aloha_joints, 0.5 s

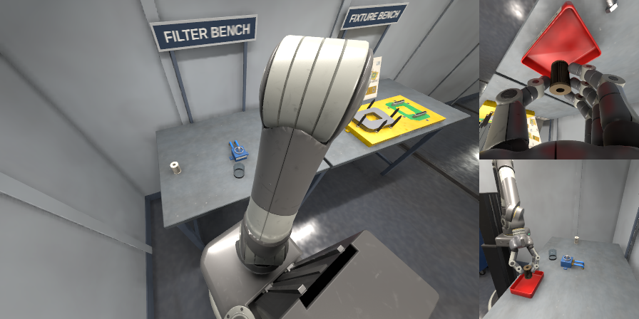R joints 37 6 -24 132 3 22 -104, 305 -415 959, 21 -34 -92, 86 51 1, 35, tips 0 -28 175, 30 25 178, 0 30 179, -30 22 178. Torso joints 705. Camera 3 114 1569, 53 -35 -77, -56 -83 0
[0.639, 0.098, -0.419, 2.303, 0.060, 0.390, -1.818, 0.23, 0.000, -0.028, 0.175, 0.030, 0.025, 0.178, 0.000, 0.030, 0.179, -0.030, 0.022, 0.178, 0.705]

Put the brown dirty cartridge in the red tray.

[0.645, 0.108, -0.420, 2.304, 0.067, 0.374, -1.819, 0.13, 0.000, -0.024, 0.175, 0.030, 0.025, 0.178, 0.000, 0.023, 0.177, -0.030, 0.022, 0.178, 0.705]
